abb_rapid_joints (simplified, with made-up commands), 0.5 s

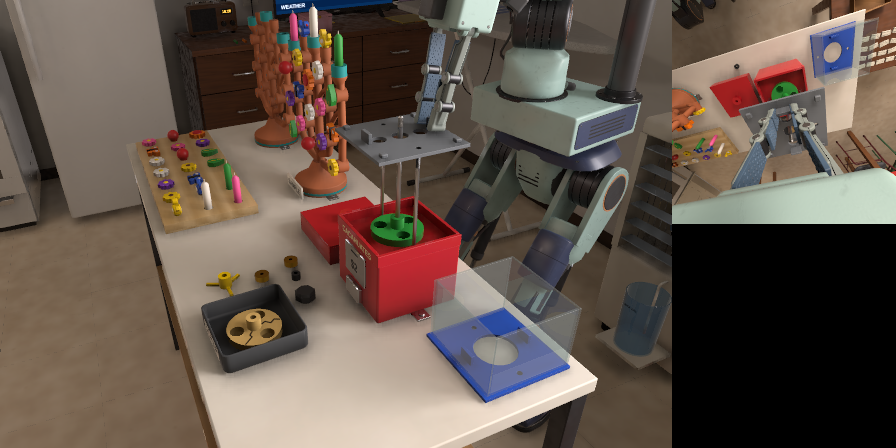R joints -34 13 -9 102 -5 55 37, 490 186 300, 21 -3 -98, 16 99 1, 23. Torso joints 309. Base. Camera 1033 771 578, -46 -73 -51, -84 55 -3
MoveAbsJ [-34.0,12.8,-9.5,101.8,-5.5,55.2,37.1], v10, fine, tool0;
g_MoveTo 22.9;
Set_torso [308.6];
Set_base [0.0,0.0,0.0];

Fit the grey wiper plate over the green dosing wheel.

MoveAbsJ [-34.0,13.3,-9.4,102.8,-5.6,53.6,37.4], v20, fine, tool0;
g_MoveTo 10.8;
Set_base [-0.2,0.0,0.0];
